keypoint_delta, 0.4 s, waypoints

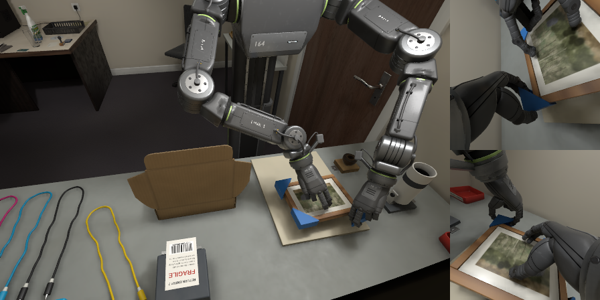R 289 559 402, 42 91 5, 19 -3 -98, 61, tips 13 2 105, 20 76 106, 5 76 105, -8 34 56, -18 33 50. L 393 572 341, 30 95 -9, 75 -18 63, 38, tips 13 -15 104, 21 -65 105, 4 -65 104, -8 -35 49, -18 -35 45. Base. Camera 650, 0 68 73, 100 0 0

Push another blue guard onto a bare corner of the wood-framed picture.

R499502500501499497499501506t500500500i500500500m499498501r500500500l500500499 L494500507488503479504498505t500496500i499502500m500501500r500501500l500500500 B501500500
